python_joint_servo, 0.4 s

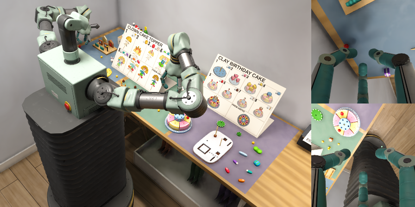R joints 130 68 -98 124 -110 133 8, 331 -328 1111, 0 0 -100, -100 -5 0, 53, tips 0 -35 147, 30 17 147, -30 18 146. L joints 98 69 -114 75 -122 92 -102, 472 602 866, 0 20 -98, 12 -97 -20, 26, tips 0 21 147, 18 -10 147, -18 -11 146. Torso joints 331. Base. Camera -529 -994 2018, 54 49 -68, 70 -71 4
right.servo_j([2.277, 1.180, -1.706, 2.167, -1.913, 2.325, 0.132])
right.gripper.move(0.053)
right.move_thumb(0.000, -0.035, 0.147)
right.move_index(0.030, 0.017, 0.147)
right.move_middle(-0.030, 0.018, 0.146)
left.servo_j([1.717, 1.202, -1.984, 1.315, -2.130, 1.598, -1.784])
left.gripper.move(0.026)
left.move_thumb(0.000, 0.021, 0.147)
left.move_index(0.018, -0.010, 0.147)
left.move_middle(-0.018, -0.011, 0.146)
torso.move(0.331)
base.move(0.000, 0.000, 0.000)

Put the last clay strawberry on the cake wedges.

left.servo_j([1.676, 1.179, -1.978, 1.076, -2.067, 1.536, -2.023])
left.move_middle(-0.017, -0.011, 0.146)
